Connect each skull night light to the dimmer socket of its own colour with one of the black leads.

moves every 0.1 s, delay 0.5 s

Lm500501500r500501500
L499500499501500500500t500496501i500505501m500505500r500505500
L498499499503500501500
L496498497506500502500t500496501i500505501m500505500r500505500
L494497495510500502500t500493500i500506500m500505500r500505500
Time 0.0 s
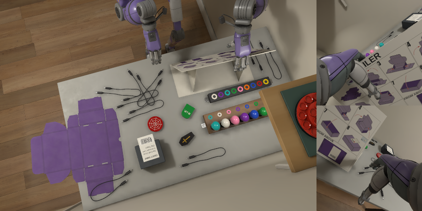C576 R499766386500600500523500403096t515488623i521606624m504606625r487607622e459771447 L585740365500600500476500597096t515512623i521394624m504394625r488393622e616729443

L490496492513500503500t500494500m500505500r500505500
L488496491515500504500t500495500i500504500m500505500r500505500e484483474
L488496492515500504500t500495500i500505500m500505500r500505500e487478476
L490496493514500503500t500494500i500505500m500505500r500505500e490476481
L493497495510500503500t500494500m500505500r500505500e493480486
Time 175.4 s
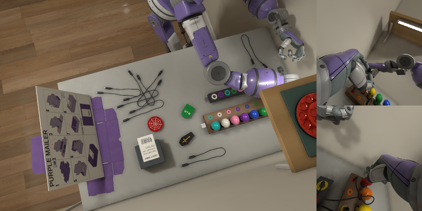C576 R655765332507600496599494510000t535565602i520542564m505540564r490538559e554717336 L647740361470528409413531538011t518471606i518435608m506457574r490460566e610759477

R477532519502499500500e481510503
R488533510e491509505
R495527504501500500500e497508505
R498519502
R499513502m500501500
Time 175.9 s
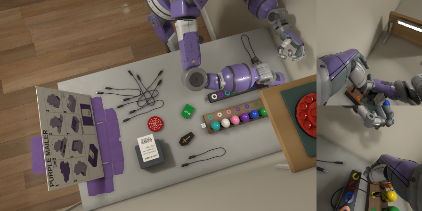C576 R636776349508600500599492510000t535565602i520542564m505540564r490538559e534723334 L647740361470528409413531538011t518471606i518435608m506457574r490460566e610759477

R499512502i500501500
R499512500
R498514500
R497516499
R497515499
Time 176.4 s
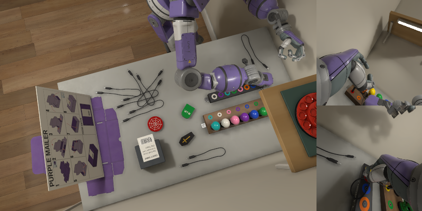C576 R633786351509600501599491510000t535565602i520542563m506540564r490538559e532727336 L647740361470528409413531538011t518471606i518435608m506457574r490460566e610759478

R497517499m499499500
R497518499i501499502
R496518499
Ri500499502m500498501
R495514501i500500502
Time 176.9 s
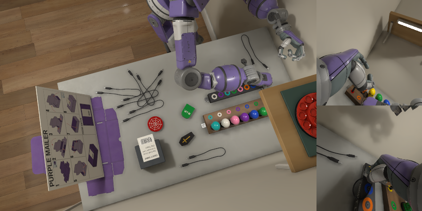C576 R633788352510599501599489510000t535565602i520543562m506541563r490538559e532728336 L647740361470528409413531538011t518471606i518435608m506457574r490460566e610759478

hold
R495512501i500500502
R497502500500500501500m500498502
R500488500 L500500500501500499500
R500473499500500500500i500500502 L498500501502501498500
R499458498500499499500 L495501503503502497500
R492453493499496499500i499500500m500501499 L492504506506504496500
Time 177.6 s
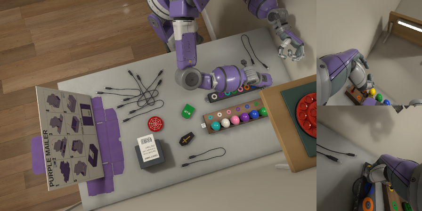C576 R633789351511599501599489510000t535565602i521542563m505540563r490538559e533728337 L647740361470528409413531538011t518471606i518435608m506457574r490460566e610759478

R487451486498492499500i500500499 L490507508509505495500
R481454480498489500500 L488508509510506493500
R477459476499487500500 L486509509511507492500
R477465477499487499500 L488508509510507493500
R482471482499489499500 L490506507509505495500
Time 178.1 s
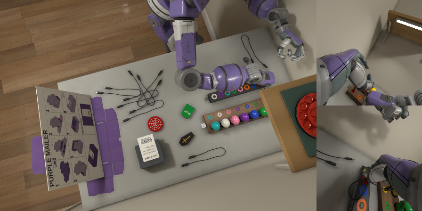C576 R632777351511599501599489511000t535565602i521542565m505539565r490538559e530722333 L645741362469532411415532541011t518471606i518435608m506457574r490460566e611759480

R488479488499493500500 L494504504506503496500
R494488493500496500500 L497503502503502498500
R498494497
hold
L500500500
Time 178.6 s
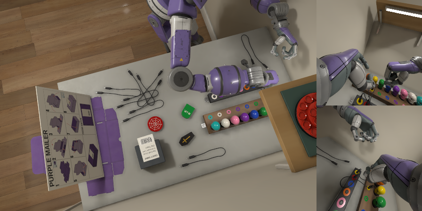C576 R622755340512599500594488531000t535565602i521542564m505540564r490538559e519709328 L639745367465551422424533556011t518471606i518435608m506457574r490460566e617756485

hold
hold
hold
R499501500
hold
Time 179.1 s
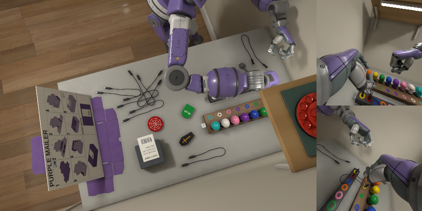C576 R619750338513599500592488536000t535565602i521542564m505540564r490538559e518707328 L638746368465556425426533559011t518471606i518435608m506457574r490460566e618755486

R500501499
hold
R500501500
hold
B499499496
R500500500 B496495486
L499500500 B491490472
B486484457
B481480444
